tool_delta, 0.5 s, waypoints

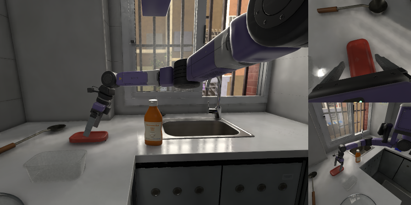R -307 249 676, -43 90 -2, -5 0 100, 110. Camera 307, 0 18 98, 100 1 0

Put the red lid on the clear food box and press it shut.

R498500532500500500500
